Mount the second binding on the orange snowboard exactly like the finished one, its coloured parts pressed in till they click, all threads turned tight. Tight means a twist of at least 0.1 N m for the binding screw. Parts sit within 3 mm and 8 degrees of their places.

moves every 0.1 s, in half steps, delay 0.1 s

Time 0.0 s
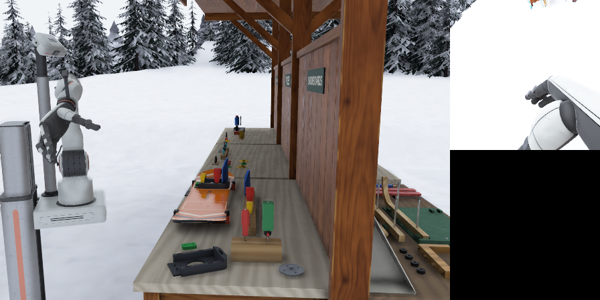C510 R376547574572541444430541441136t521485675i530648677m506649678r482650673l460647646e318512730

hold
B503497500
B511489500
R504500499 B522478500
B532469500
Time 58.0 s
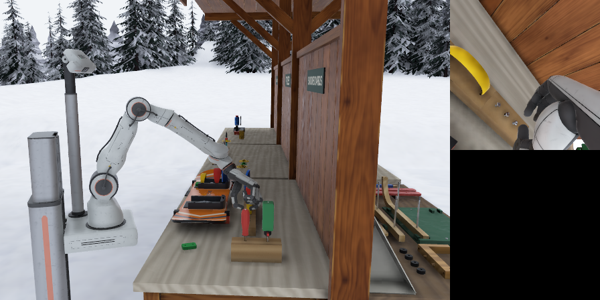C510 R525649691497595470600501495008t524545654i525588657m508561606r486557594l470556585e406531685

R508544488
R500534500
R498522500
R498512500
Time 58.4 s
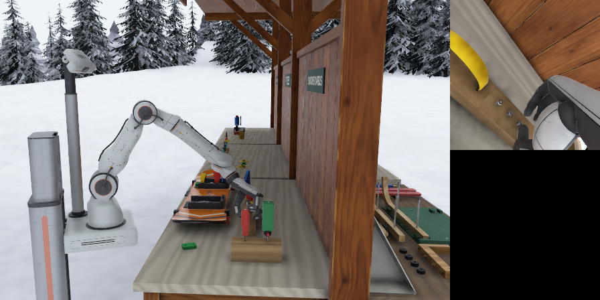C510 R528657688498595469600500494008t524545654i525588657m508561606r486557594l470556585e413535686

R498504500500500500500
hold
hold
Rt500502500i500497500
Rt500505500i501495500
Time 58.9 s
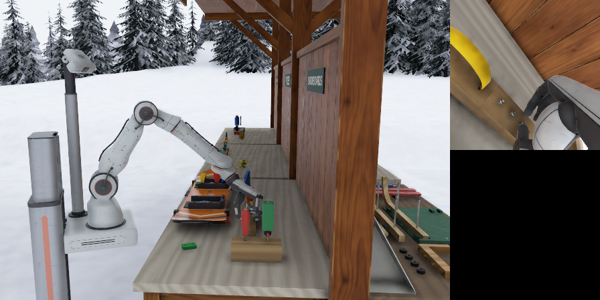C510 R528659688498595469600500494008t525545654i525588657m508561605r486557594l470556585e414536686

Ri501495500
Ri501495500
Rt500502501i501495500
Rt500502501i501495500
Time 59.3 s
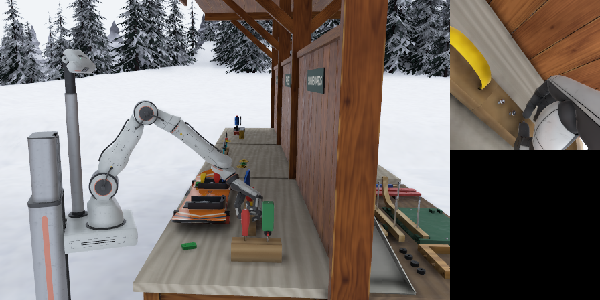C510 R528659688498595469600500494001t525550654i526583657m508561605r486557594l470556585e414536686

Rt500503500i500495500
Rt500504500i500495500
Rt500504500i500495500
Rt500500499i500499499
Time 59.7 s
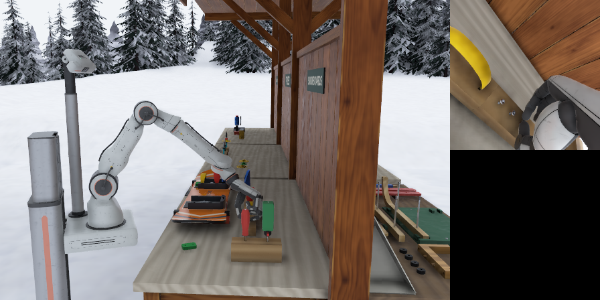C510 R528658688498595469600500494000t524553655i526578658m508561605r486557594l470556585e414536686

Rt500501498i500497497m500500497r500501497l501500498
Ri500498498m501500496r500500496l501500496
Rt500503499i500497499m501500495r500500496
Rm500500496r500500496l500500496
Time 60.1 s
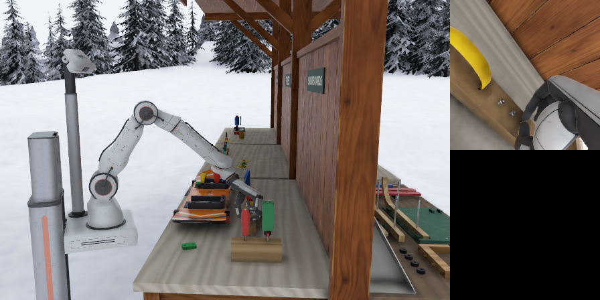C510 R528659688498595469600500494000t524552654i526577656m509561602r486557591l470556582e414536686

R500496500m500500496l500501497
R500492500m500501497r499501497
R498488498
R498484498
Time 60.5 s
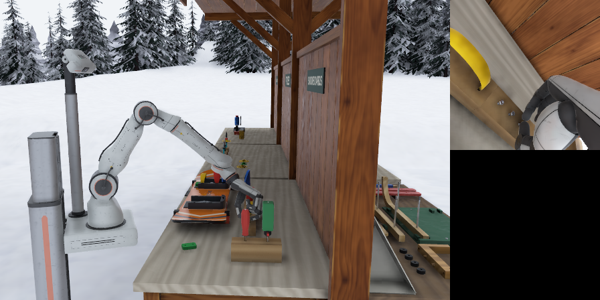C510 R528658689498595469600500494000t524552655i526577657m509562598r486557587l470557579e414536686

R498482498
R500480500
R500478500
R498484498
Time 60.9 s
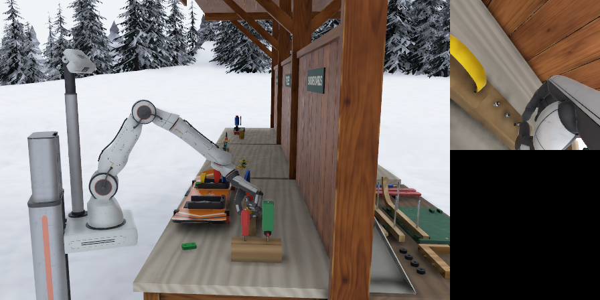C510 R528654689498595469600500494000t524552655i526577657m509562597r486558587l470557578e412534686

R498492498
hold
hold
R484488513
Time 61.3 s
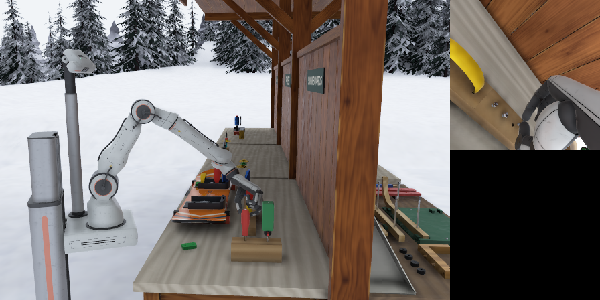C510 R528653688498595469600500494000t524552655i526577657m509562597r486558587l470557578e411534685

R470478531
R451470551500498498500
R440472564500498500500
R433476571500496502500
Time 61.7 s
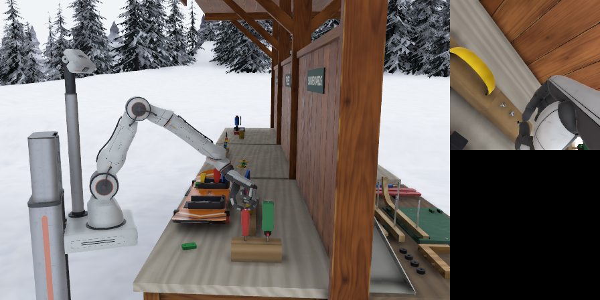C510 R519647699499595469600499495000t524552655i526577657m509562597r486558587l469557578e403530687

R429480574
R429484574500498502500
R428486576500498502500
R429490574500498502500
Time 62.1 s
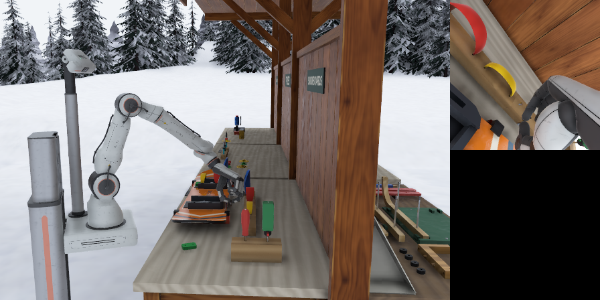C510 R505644713500595469600499497000t524552655i526577657m509562597r486558587l469557578e395528688

R428490576500498502500
R428494574501498504500
R428498574501496504500
R428502576
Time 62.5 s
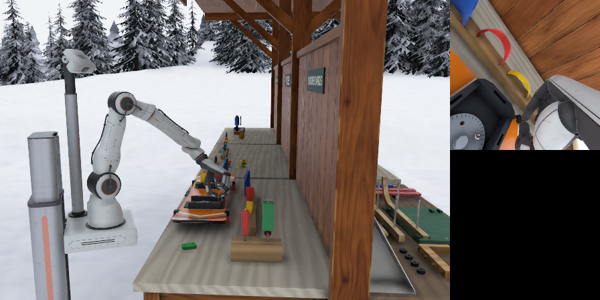C510 R490642730501595469600499499000t524552655i526577657m509562597r486558587l469557578e388526690

R430506576500498502500
R433514571501498504500
R438522566501496504500
R453524549
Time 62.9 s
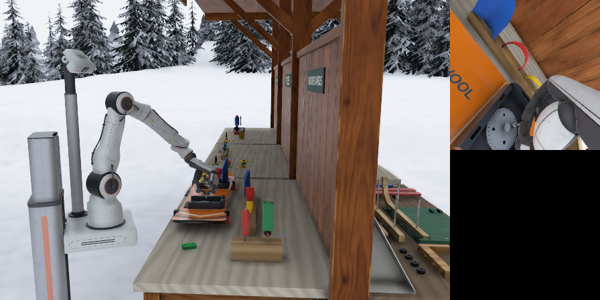C510 R475644746501595469600499501000t524552655i526577657m509562597r486558587l469557578e385526694

R470522531
R485514515
hold
hold
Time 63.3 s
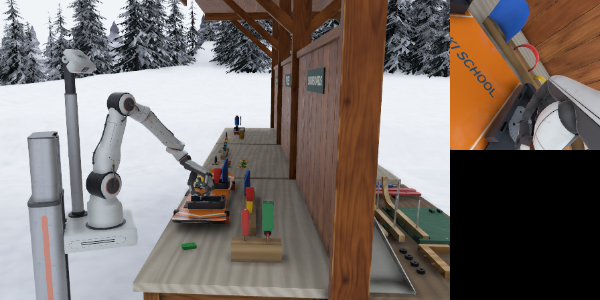C510 R469649753501595469600500502000t524552655i526577657m509562597r486558587l469557578e385527698

hold
hold
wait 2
R501498496
hold
